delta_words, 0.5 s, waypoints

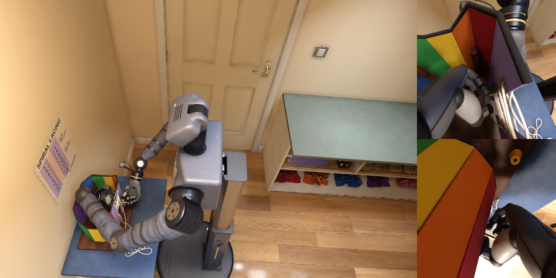R -326 1436 677, -35 -10 -93, 10 98 -15, 6, tips 17 32 107, 18 63 108, 6 44 74, -10 40 66, -21 39 60. L -354 1446 684, 52 82 -26, 5 -33 -94, 0, tips 17 -38 107, 19 -52 108, 6 -44 67, -10 -42 60, -22 -41 55. Base. Camera 1600, 6 79 61, 100 -7 0

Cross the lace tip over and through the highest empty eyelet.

R away 1 tipaway 0 close 6t500504500i500495500m500500500r500500500l500500500 L right 2 tipaway 0t501497498i501504498m500500500r500499499l500500500 B500500500
